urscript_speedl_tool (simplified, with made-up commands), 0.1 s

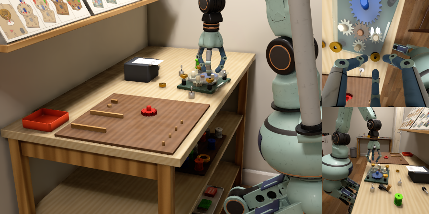R 181 463 1596, 1 100 -1, 71 -1 -70, 40, tips 0 -28 147, 24 14 147, -24 14 147. Base. Camera 554, 0 36 93, 100 1 0

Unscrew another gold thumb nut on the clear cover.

speedl(in_tool([0.003, -0.010, 0.091, 0.00, 0.00, 0.00]), a=5)
rq_move(183)
set_thumb([0.000, 0.000, 0.000])
set_index([0.000, 0.000, 0.000])
set_middle([0.000, 0.000, 0.000])
set_base([0.000, 0.000, 0.00])
